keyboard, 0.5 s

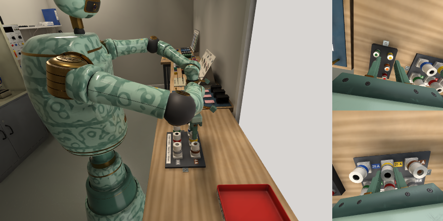R 98 491 698, 0 100 0, 11 0 -99, 33. L 124 455 939, 0 100 0, -3 0 -100, 38. Base. Camera 563, -3 46 89, 100 6 0

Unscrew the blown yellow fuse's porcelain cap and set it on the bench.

R> s1 q45 z10
